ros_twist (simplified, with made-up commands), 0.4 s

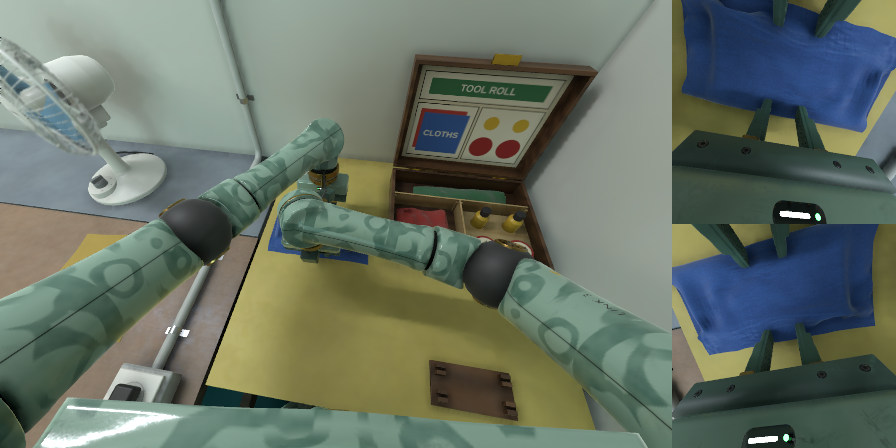R 456 61 795, 27 -3 -96, -9 -100 0, 32. L 558 56 795, -14 2 -99, 9 100 0, 34. Base. Head 3 54. Camera 152 4 1329, 58 3 -81, 5 -100 0

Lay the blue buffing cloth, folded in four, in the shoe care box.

right_twist: {linear: {x: 0.000, y: 0.001, z: -0.002}, angular: {x: 0.00, y: -0.01, z: -0.01}}
right_gripper: {position: 0.028}
left_twist: {linear: {x: -0.001, y: 0.000, z: -0.003}, angular: {x: 0.02, y: -0.01, z: 0.00}}
left_gripper: {position: 0.028}
cmd_vel: {linear: {x: 0.000, y: 0.000}, angular: {z: 0.000}}
head: {pan: 0.00, tilt: 0.00}
